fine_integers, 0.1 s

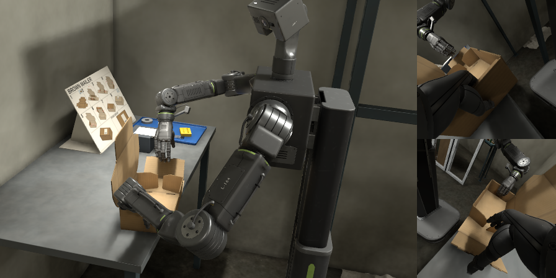R 419 -220 981, -15 -14 -98, -1 99 -14, 81, tips 13 -11 103, 18 89 104, 3 89 105, -10 90 102, -23 88 86. L 400 117 889, -2 -9 -100, 11 99 -9, 3, tips 12 -30 104, 15 -46 104, 2 -44 105, -11 -42 102, -23 -42 91. Base. Camera 82 1271 1699, 12 -91 -39, -98 -16 7
41874,-22022,98066,21,-29800,2042,8060,1274,-1072,10316,1803,8947,10403,296,8914,10533,-1039,8983,10229,-2337,8772,8581,40012,11686,88854,-1762,-31226,1347,314,1182,-2962,10380,1495,-4645,10390,186,-4426,10495,-1090,-4213,10213,-2292,-4214,9135,0,0,0

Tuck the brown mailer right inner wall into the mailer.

42707,-21499,94294,568,-29758,2584,8060,1274,-872,10416,1803,8747,10503,296,8814,10533,-1039,8783,10229,-2337,8672,8681,40003,11695,88894,-1759,-31225,1372,0,1182,-6062,8679,1685,-2978,9559,382,-3497,9980,-990,-3813,10013,-2292,-4314,9135,5,2,0
